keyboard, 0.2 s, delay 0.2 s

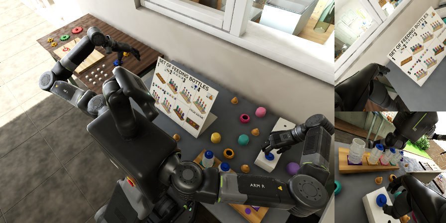R 396 857 361, -1 100 0, -100 -1 4, 36, tips 15 21 124, 24 72 125, 6 72 125, -10 40 66, -21 39 60. L -278 681 841, 1 100 0, -88 0 -47, 96, tips 15 12 123, 21 -106 124, 4 -106 125, -13 -107 122, -28 -104 102. Base. Camera 974, -8 81 58, 100 10 0

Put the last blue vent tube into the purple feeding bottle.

-
